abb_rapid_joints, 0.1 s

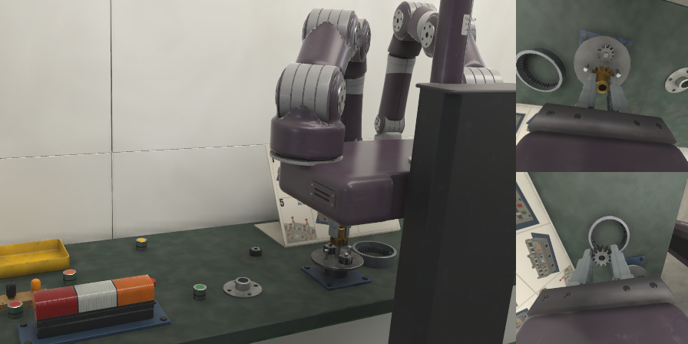R joints 14 47 21 103 1 8 -106, 402 -276 152, 0 0 -100, -100 0 0, 33. L joints -46 51 31 81 2 18 45, 334 -100 122, -1 0 -100, 0 100 0, 23. Torso joints 942. Base. Camera -812 741 638, 86 -45 -26, -45 -89 6
T_ROB_R: MoveAbsJ [14.3,47.1,21.3,103.1,1.2,8.4,-105.6], vmax, fine, tool0;
T_ROB_R: g_MoveTo 32.8;
T_ROB_L: MoveAbsJ [-46.2,50.6,31.0,81.2,1.7,17.6,44.7], vmax, fine, tool0;
T_ROB_L: g_MoveTo 23.3;
Set_torso [941.6];
Set_base [0.0,0.0,0.0];

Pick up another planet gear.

T_ROB_R: MoveAbsJ [14.3,47.1,21.3,103.1,1.2,8.5,-105.7], vmax, fine, tool0;
T_ROB_R: g_MoveTo 22.8;
T_ROB_L: MoveAbsJ [-46.0,52.4,31.1,80.0,1.9,17.1,44.4], vmax, fine, tool0;
T_ROB_L: g_MoveTo 0.4;
Set_base [0.1,0.0,0.0];
